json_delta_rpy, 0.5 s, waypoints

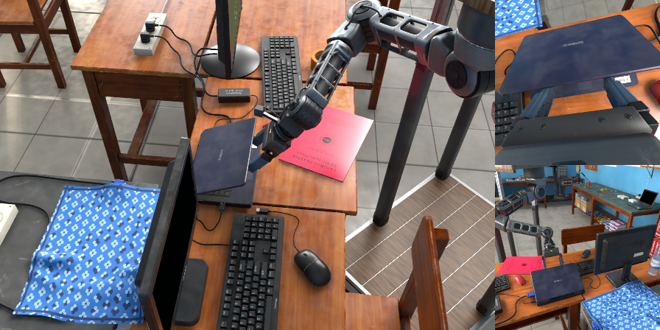R 659 -377 86, 42 -45 -79, -72 -70 1, 94. Camera 1302 434 1169, -41 -54 -74, -79 62 -1

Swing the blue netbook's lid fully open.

{"arm": {"position": {"x": 31.9, "y": -32.1, "z": 66.0}, "rotation": {"roll": -0.5, "pitch": 0.6, "yaw": 0.8}}}
